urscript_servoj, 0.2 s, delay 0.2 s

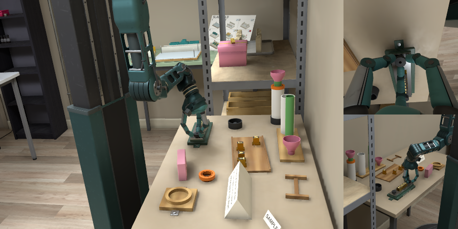R joints -102 -2 94 -38 -106 -73, 90 263 49, 0 0 -100, -98 20 0, 24, tips 0 -22 153, 18 10 153, -17 10 153. Torso joints 816. Base. Camera 850 -805 647, -59 72 -36, 79 60 -10
servoj([-1.7794, -0.0420, 1.6389, -0.6579, -1.8495, -1.2712])
rq_move(213)
set_thumb([0.000, -0.022, 0.153])
set_index([0.018, 0.010, 0.153])
set_middle([-0.017, 0.010, 0.153])
set_torso([0.816])
set_base([0.000, 0.000, 0.0000])

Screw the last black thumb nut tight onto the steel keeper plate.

servoj([-1.7693, -0.2209, 1.8047, -0.6338, -1.2652, -1.9792])
rq_move(199)
set_thumb([0.000, -0.025, 0.152])
set_index([0.021, 0.012, 0.151])
set_middle([-0.022, 0.012, 0.152])
